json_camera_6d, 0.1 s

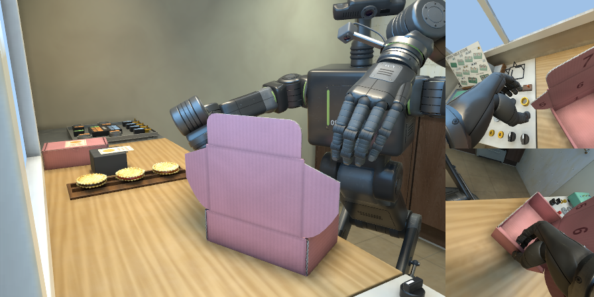R 15 129 815, -8 94 33, 91 20 -37, 7, tips 17 34 124, 22 58 125, 5 55 125, -12 50 121, -28 53 109. L 195 1 545, -18 93 31, 62 -14 77, 52, tips 15 -14 124, 21 -80 126, 4 -80 125, -13 -81 122, -27 -83 109. Base. Camera 1223, -3 -97 -24
{"right": {"position": [0.015, 0.129, 0.815], "rotation": [0.415, -0.270, 0.869, 0.907, 0.205, -0.369], "gripper": 0.007, "thumb": [0.017, 0.034, 0.124], "index": [0.022, 0.058, 0.125], "middle": [0.005, 0.055, 0.125], "ring": [-0.012, 0.050, 0.121], "little": [-0.028, 0.053, 0.109]}, "left": {"position": [0.195, 0.001, 0.545], "rotation": [-0.765, -0.331, 0.552, 0.619, -0.144, 0.772], "gripper": 0.052, "thumb": [0.015, -0.014, 0.124], "index": [0.021, -0.080, 0.126], "middle": [0.004, -0.080, 0.125], "ring": [-0.013, -0.081, 0.122], "little": [-0.027, -0.083, 0.109]}, "base": [0.000, 0.000, 0.000]}

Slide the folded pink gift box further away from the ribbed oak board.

{"right": {"position": [0.015, 0.129, 0.815], "rotation": [0.415, -0.270, 0.869, 0.906, 0.207, -0.369], "gripper": 0.009, "thumb": [0.017, 0.035, 0.124], "index": [0.022, 0.059, 0.125], "middle": [0.006, 0.058, 0.125], "ring": [-0.012, 0.053, 0.121], "little": [-0.028, 0.056, 0.109]}, "left": {"position": [0.195, 0.001, 0.545], "rotation": [-0.766, -0.330, 0.552, 0.619, -0.144, 0.772], "gripper": 0.052, "thumb": [0.015, -0.014, 0.124], "index": [0.021, -0.080, 0.126], "middle": [0.004, -0.081, 0.125], "ring": [-0.013, -0.081, 0.121], "little": [-0.027, -0.083, 0.109]}, "base": [0.000, 0.000, 0.000]}
